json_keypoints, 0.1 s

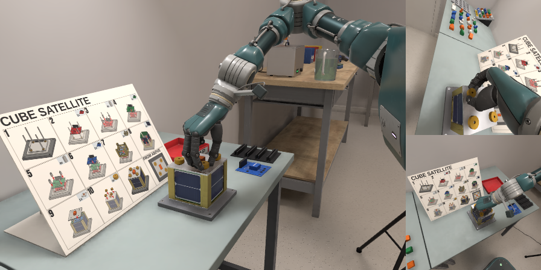R 458 -57 123, 0 -1 -100, 65 76 -1, 16, tips 16 31 124, 23 62 125, 6 63 125, -10 41 57, -22 41 52. Base. Camera 269 620 420, 26 -91 -31, -96 -27 -1
{"arm": {"points": [458.7, -56.0, 243.1, 446.5, -70.5, 123.3, 470.1, -43.0, 123.0], "thumb": [16.0, 31.4, 124.2], "index": [23.3, 62.4, 124.9], "middle": [6.4, 63.1, 125.3], "ring": [-9.8, 41.0, 57.2], "little": [-21.6, 41.0, 52.4]}, "base": [0.0, 0.0, 0.000]}

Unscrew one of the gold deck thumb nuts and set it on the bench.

{"arm": {"points": [460.1, -57.9, 244.0, 455.4, -66.7, 123.9, 465.2, -47.6, 124.1], "thumb": [14.0, 42.4, 121.2], "index": [23.3, 58.4, 123.9], "middle": [6.4, 57.1, 123.3], "ring": [-10.6, 41.7, 56.1], "little": [-21.5, 41.7, 51.0]}, "base": [0.1, -0.1, 0.000]}
